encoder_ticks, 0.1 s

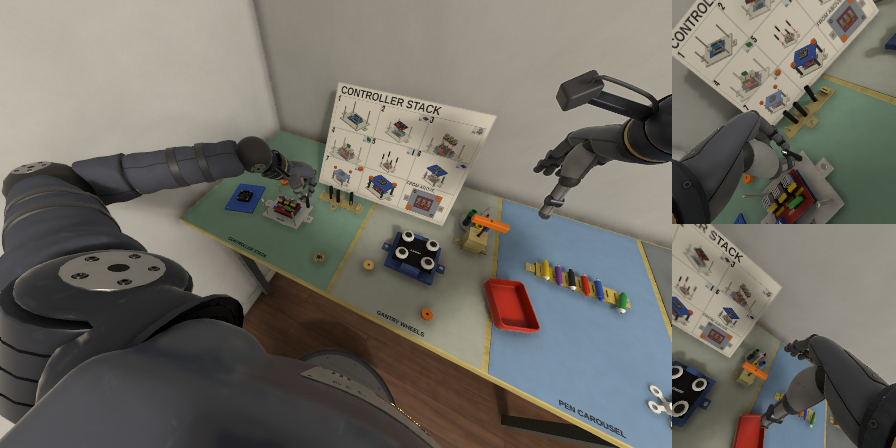R joints 84 42 -58 115 -118 103 -118, 524 -158 1093, 0 0 -100, 100 0 0, 96, tips 15 -12 123, 21 106 124, 4 106 125, -13 107 122, -28 104 102. L joints 45 78 -56 120 58 -51 32, 489 321 881, 2 0 -100, -97 26 -2, 3, tips 14 -34 125, 16 -59 126, 7 -44 64, -10 -42 57, -22 -41 52. Torso joints 659. Head 27 53. Camera 116 34 1361, 53 27 -80, 45 -89 0
3005,2523,1389,3361,707,3219,700,96,15,-12,123,21,106,124,4,106,125,-13,107,122,-28,104,102,2560,2934,1406,3409,2706,1464,2414,3,14,-34,125,16,-59,126,7,-44,64,-10,-42,57,-22,-41,52,659,2355,2655

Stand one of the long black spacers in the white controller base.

3005,2523,1389,3361,707,3219,700,96,15,-12,123,21,106,124,4,106,125,-13,107,122,-28,104,102,2588,2925,1424,3414,2729,1419,2416,9,14,-29,125,15,-64,126,7,-44,65,-10,-42,58,-21,-40,53,659,2354,2655
